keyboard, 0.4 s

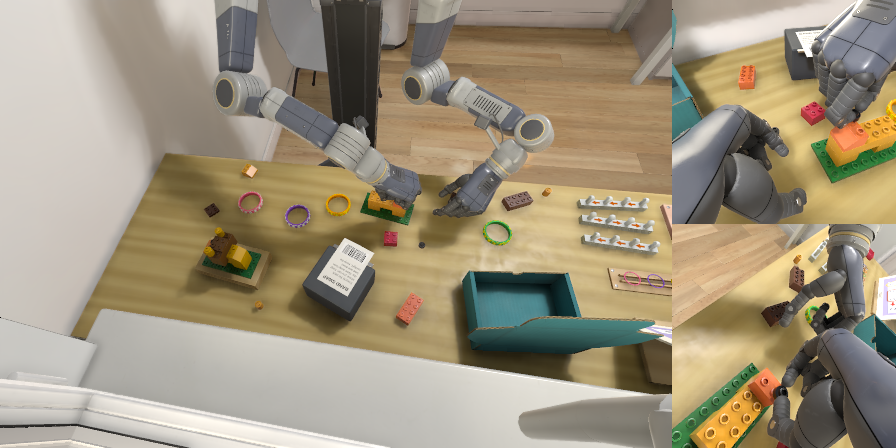R 100 688 453, 0 100 1, 100 0 -1, 4, tips 17 33 107, 18 59 108, 7 45 63, -10 43 56, -22 42 51. L 203 701 450, -53 82 22, 39 1 92, 23, tips 16 -20 124, 15 -74 126, 6 -43 74, -10 -40 66, -21 -39 59. Base. Camera 1521, -6 87 50, 100 7 0

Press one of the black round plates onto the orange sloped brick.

R> d1 f3 w2 i1 x4 L> x1
